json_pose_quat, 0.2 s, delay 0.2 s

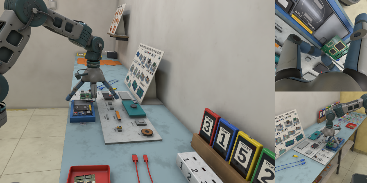R 554 -34 40, 3 -1 -100, 36 93 1, 6, tips 0 -12 128, 114 0 146, 0 12 128, -114 0 146. Camera 178 -834 389, 60 74 -31, 80 -59 11
{"arm": {"position": [0.554, -0.034, 0.040], "rotation": [0.016, 0.181, 0.983, 0.000], "gripper": 0.006, "thumb": [0.000, -0.012, 0.128], "index": [0.114, 0.000, 0.146], "middle": [0.000, 0.012, 0.128], "ring": [-0.114, 0.000, 0.146]}}

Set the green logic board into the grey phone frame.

{"arm": {"position": [0.520, -0.057, 0.028], "rotation": [0.012, 0.185, 0.983, -0.002], "gripper": 0.003, "thumb": [0.000, -0.011, 0.128], "index": [0.115, 0.000, 0.146], "middle": [0.000, 0.011, 0.126]}}
